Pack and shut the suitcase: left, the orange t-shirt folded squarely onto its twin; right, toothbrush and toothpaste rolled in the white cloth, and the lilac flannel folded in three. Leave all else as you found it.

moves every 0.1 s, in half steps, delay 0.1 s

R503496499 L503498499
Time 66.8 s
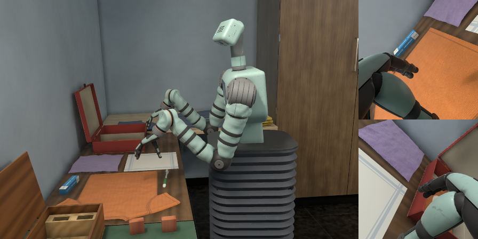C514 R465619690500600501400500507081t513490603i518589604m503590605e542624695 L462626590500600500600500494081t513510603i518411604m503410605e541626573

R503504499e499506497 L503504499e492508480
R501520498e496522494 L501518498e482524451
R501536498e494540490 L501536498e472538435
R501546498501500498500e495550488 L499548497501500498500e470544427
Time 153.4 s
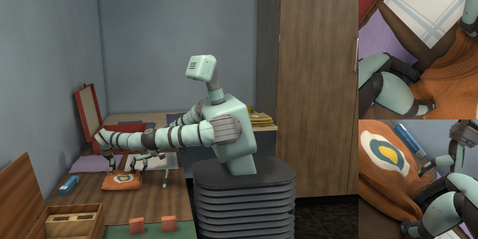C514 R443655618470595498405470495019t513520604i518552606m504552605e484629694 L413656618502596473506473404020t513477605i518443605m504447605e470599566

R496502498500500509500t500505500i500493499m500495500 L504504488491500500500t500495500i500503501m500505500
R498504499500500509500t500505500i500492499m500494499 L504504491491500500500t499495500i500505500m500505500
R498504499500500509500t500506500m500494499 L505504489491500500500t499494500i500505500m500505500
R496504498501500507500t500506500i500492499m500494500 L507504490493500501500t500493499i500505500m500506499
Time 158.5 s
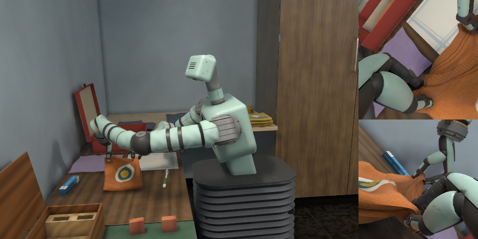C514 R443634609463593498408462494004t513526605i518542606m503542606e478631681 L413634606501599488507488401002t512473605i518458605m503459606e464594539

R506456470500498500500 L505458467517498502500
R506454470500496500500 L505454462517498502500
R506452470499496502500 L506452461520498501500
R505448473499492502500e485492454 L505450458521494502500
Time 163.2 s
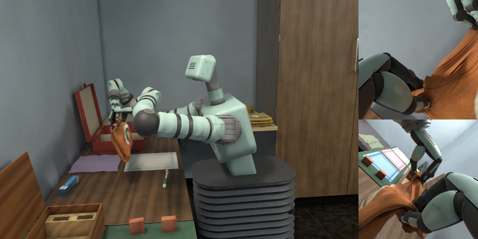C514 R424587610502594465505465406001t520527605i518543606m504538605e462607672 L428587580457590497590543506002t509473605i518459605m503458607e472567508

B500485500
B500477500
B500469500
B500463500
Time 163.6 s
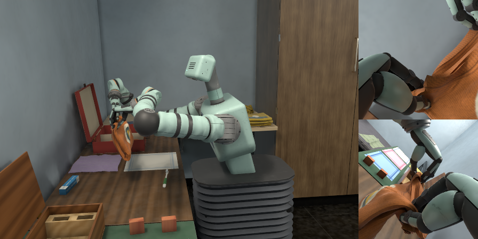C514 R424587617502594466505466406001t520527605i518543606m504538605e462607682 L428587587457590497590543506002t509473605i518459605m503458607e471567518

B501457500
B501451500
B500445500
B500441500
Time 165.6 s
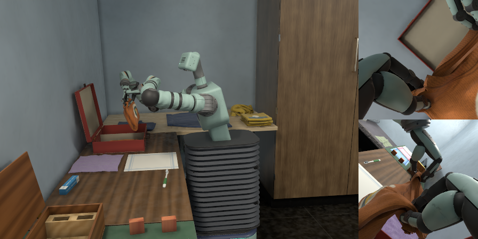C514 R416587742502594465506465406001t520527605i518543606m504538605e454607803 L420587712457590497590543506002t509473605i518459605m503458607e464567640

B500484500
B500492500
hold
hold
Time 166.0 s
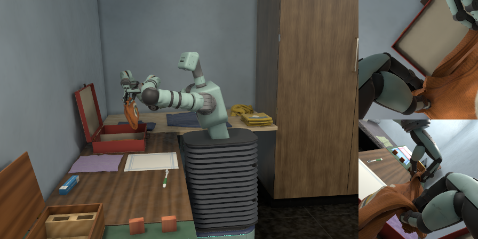C514 R416587750502594465506465406001t520527605i518543606m504538605e453607811 L419587720457590497590543506002t509473605i518459605m503458607e463567647

hold
hold
hold
hold
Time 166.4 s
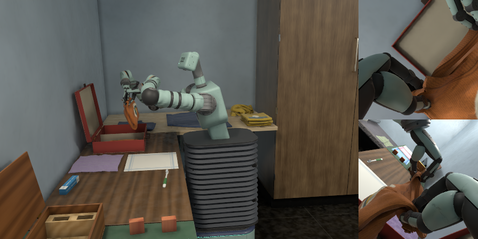C514 R416587749502594465506465406001t520527605i518543606m504538605e454607811 L419587719457590497590543506002t509473605i518459605m503458607e463567647

hold
hold
hold
hold
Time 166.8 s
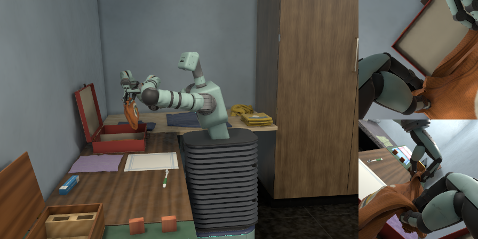C514 R416587749502594465505465406001t520527605i518543606m504538605e454607811 L419587719457590497590543506002t509473605i518459605m503458607e463567647

hold
hold
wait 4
R504506500 L504506500
R507514499 L507514499
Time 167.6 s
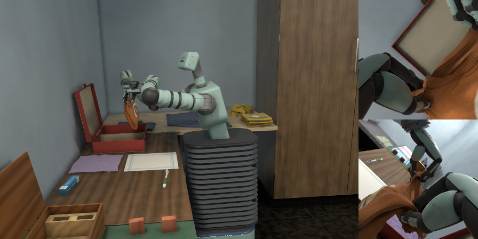C514 R416587749502594465506465406001t520527605i518543606m504538605e454608811 L419588719457590497590543506002t509473605i518459605m503458607e463567647

R508522497 L508522497
R508526497 L508526497501500498500
R508532497 L508532497
R508538497 L508538497499500497500
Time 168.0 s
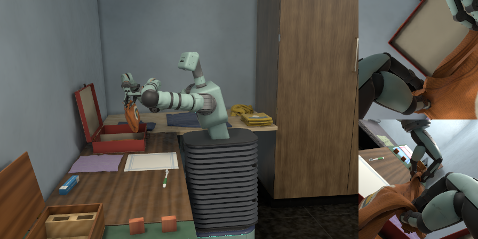C514 R417593749502594465505465406001t520527605i518543606m504538605e455611811 L420593719458591497590542506002t509473605i518459605m503458607e463570647

R507544499 L508542497
R505546498e516538490 L507546499501500498500
R505550498502500501500e518540487 L504550500501500498500
R503556499e519538489 L503554499500500496500
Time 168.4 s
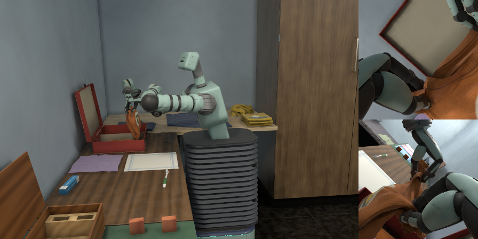C514 R418603748502594465506465406001t520527605i518543606m504538605e459619811 L421603718459591497591541506002t509473605i518459605m503458607e462575646

R503558499503500499500e518536491 L503558499501500494500
R498556499504500500500e516532490 L498556499500500491500
R485552499e511520483 L483552498500500487500
R468548497502500501500e503508477 L466546496502500483500
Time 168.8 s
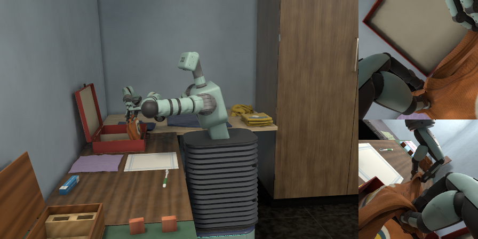C514 R417618748502595467506467406001t520527605i518543606m504538605e464629808 L421618718465594497593535506002t508473605i518459605m503458607e462585646

R454544497502500501500e493498470 L453544496503500481500
R445542497 L445542494503500481500
R448540496502500501500 L445540494502500479500
R453538496504502502500 L449538495502500479500
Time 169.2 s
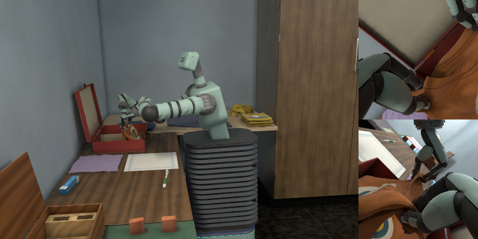C514 R406629747503595468506468405001t520527605i518543606m504538605e462628802 L410629717479598498598521506002t509473605i518460605m503458607e461590648

R454536497 L453534496502500479500
R457534496 L454532497502500479500
R461532498 L457532496504500479500
R465528498504502502500 L462530496503500481500
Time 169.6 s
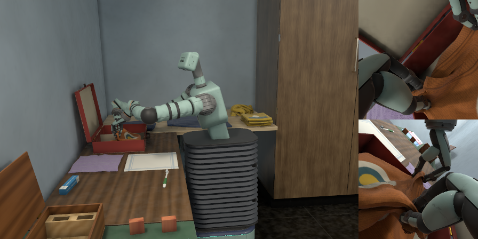C514 R397637747503595469506469405001t520527605i518543606m504538605e459624798 L401637717495600499600505507002t509473605i518460605m503458607e460593651

R472526497 L468528497502502483500
R478524500 L475524496501500485500
R482520500 L481522497500500487500
R487518500 L483518498502500487500
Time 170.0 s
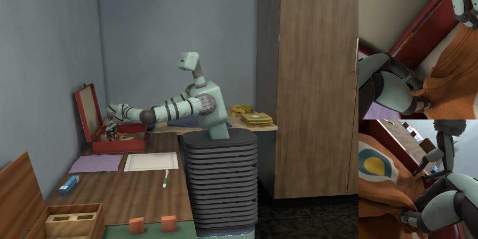C514 R390644746502596471506471405001t520527605i518543606m504538605e456618794 L393644716509600500599491507002t509474605i518460605m503459607e458596657

R491514500 L487514498503500490500
R494508499 L491510500501500494500
R500502500
hold
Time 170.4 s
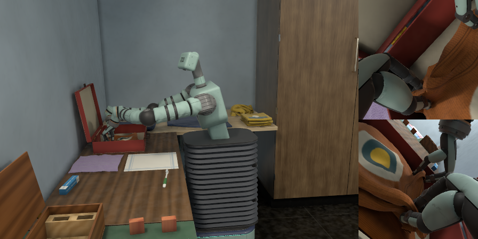C514 R387648746502596471506471405001t520527605i518543606m504538605e453612791 L390648716517599501598483506002t509474605i518460605m503459607e458597662

R506496501 L503496499500500500500
hold
hold
hold
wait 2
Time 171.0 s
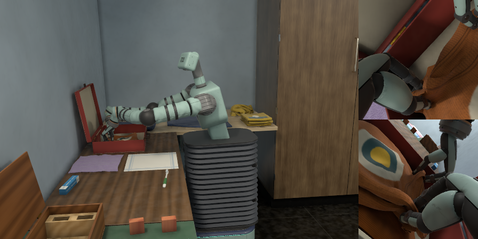C514 R386648746502596471506471405001t520527605i518543606m504538605e453611791 L390648716517598501598483507002t509474605i518460605m503459607e457597663

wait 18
L503498499
R505498503 L503500499
R507500504 L504504502
R507502504502500501500 L503506504
R507504504 L501506503
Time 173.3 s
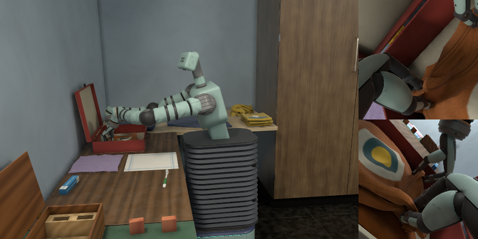C514 R386649746502596471506471404001t520527605i518543606m504538605e453611791 L390650717517598501598483507002t509474605i518460605m503459607e458598663

R506502505502500501500 L501506503
R504502504 L503506504
R505500503
hold
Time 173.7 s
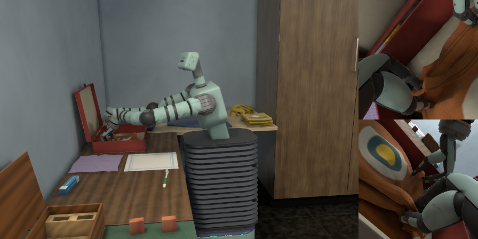C514 R386650747502596472506472404001t520527605i518543606m504538605e453611792 L390651717517598501598483507002t509474605i518460605m503459607e458599664

hold
R507496504504500500500t497531486i497479489m501494496 L500498500502502501500t508467485i498516491m501511493
Rt495511496i500499499m500511501 L498498499501502503500t505487496i500496500m500492499
R507498504504500500500t493485500i500524501m499529502 L498496499t504513500i500470502m500476500
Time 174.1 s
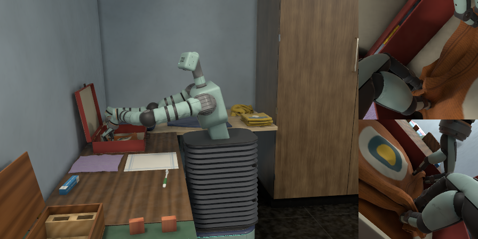C514 R386650747502596474506474404003t520527605i518544606m505541605e453611792 L389651717517599501598483506002t509473605i518459605m504457607e458599664

R506498505504500500500t493476500i500531500m499533501 L500496500501500503500t504524500i500468501m499465500
R506496505504500502500t495471499i499530497m498525499 L500496500t503530499i499472499m500471498
R507494504504500502500t498482499i499518497m499515498 L498496499501500503500t502525498i499480497m500485498
R507494504504500500500t499494499i499506499 L498496499500500504500t501517496i500490498
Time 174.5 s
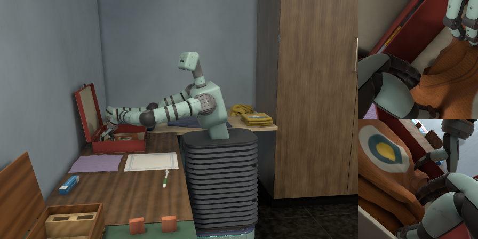C514 R386650749501597477506477403059t513503604i518576605m503573605e454612792 L388651717515599502599485506060t513498604i517426606m504424605e458599664

R504494504m500503500 L500496500t500503500i500498500
R504494504504500502500t500501500 L498496499499500502500t500496501
R507496504504500500500 L498496499499500502500t500493502i500503501
R506496505504500500500 L500496500500500504500t499495501
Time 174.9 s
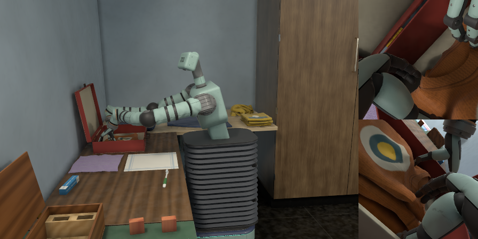C514 R386650750501598480506480402061t512502604i517577605m503576605e453612792 L388651717513599501599486506065t514501604i517423605m503424605e458599664

R506494505 L500496500t499497500
R506494505504500500500 L498496499499500502500
R505496507 L497496501499500502500
R507496508504500502500t501498500 L499496502501500503500
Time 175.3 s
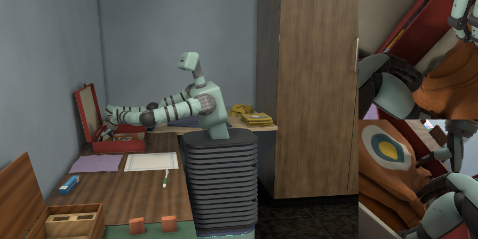C514 R386650750501598483506482402058t513505604i517576605m503576605e453611792 L386651717511599501599489506061t513497605i517424606m503424605e458599664

R507496508504500502500t500496500 L500496500500500504500
R505494507504500500500 L498496499
R505494507t501495500 L497496501499500502500
R507494508503500499500t501495500
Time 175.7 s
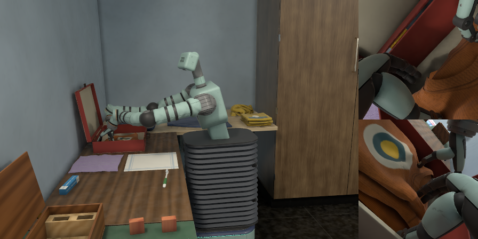C514 R386650751501599485506485401059t513505605i517576605m503576605e453611793 L386651717509600501599491506061t513497604i517424606m503424605e458599664

R507496508504500500500 L500496500501500503500
R505494507t501495499 L498496499500500504500
R505492507504500502500 L498494499
R504482509t500495499 L500484500500500504500
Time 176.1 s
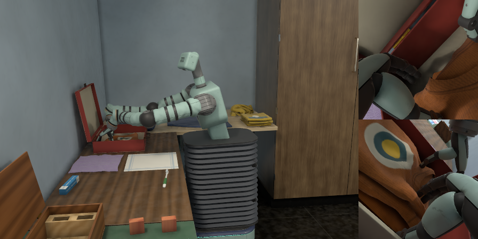C514 R386650752501599488506488401060t513504605i517576605m503576605e453611793 L385651717507600501600493506061t513497604i517424606m503424605e458599664

R505468512504500500500 L502472501499500506500
R507454513504500500500 L502462501498500508500
R508448515504500500500 L502454501499500511500
R512444521504502500500 L509448500500500509500e500476487
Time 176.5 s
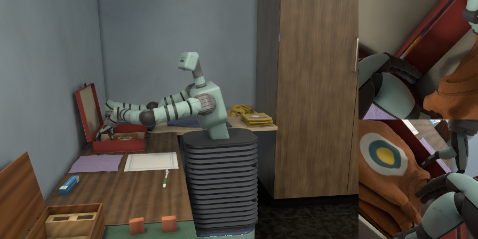C514 R386642755501600491506491401063t513501604i517576605m503576605e453610795 L384643717501600500600499506061t513497604i517424606m503424605e458597662

R518438527502506501500t499500500 L517442497501500507500e500470482
R529434535500508500500t500503500 L528436494500500509500
R539434542498506499500 L539436493500500509500
R544438547498508499500i501499500 L547438492498500508500
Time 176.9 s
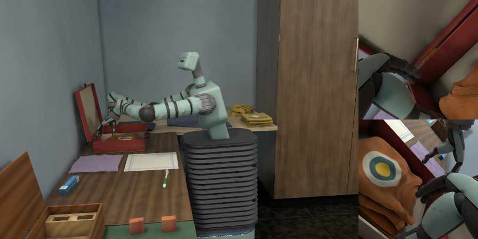C514 R391628763499600492501492400062t513502604i517576605m503576605e455613803 L389630716494600501600506506061t513497604i517424606m503424605e459590655

R547442548501510498500 L550442489499500506500
R550446548501512498500 L554450487500500504500
R549452545501512498500 L555456485500500504500
R550460543504512497500e518500554 L555460485
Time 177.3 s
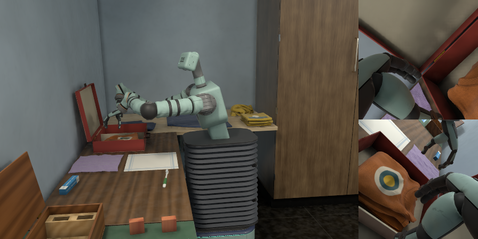C514 R400618772498600493493493401061t513502604i518576605m503576605e457615814 L399621714489599500599511506061t513497604i517424606m503424605e461585649

R551464541504512497500 L553464484499500502500
R546470537501510498500 L549472482499500502500
R542476532501508498500 L546478485499500502500
R537482525501508498500 L538484488
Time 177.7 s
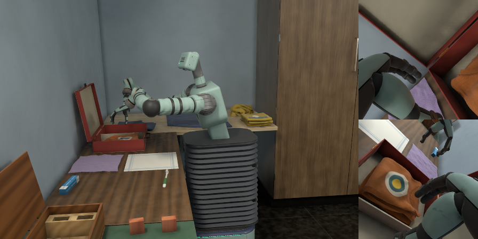C514 R410611781498600495484495401061t513502604i518576605m503576605e462615827 L410614710486599500599514505061t513497604i517424606m503424605e464580641

R529488519501506498500 L530488490
R515492510 L516492495
hold
hold
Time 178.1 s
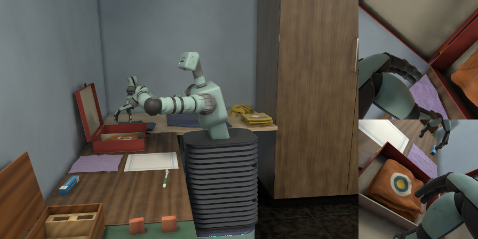C514 R415609784499600495481495402061t513502604i518576605m503576605e466615833 L414612709486599500599514505061t513497604i517424606m503424605e466578638

hold
hold
B500503500
B500512500
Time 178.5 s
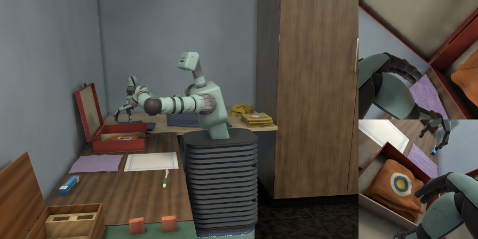C514 R415610784499600495481495402061t513502604i518576605m503576605e466615834 L414612708487599500599513505061t513497604i517424606m503424605e466578638

B500524500
B500536500
B501546500
L504498493 B501554500
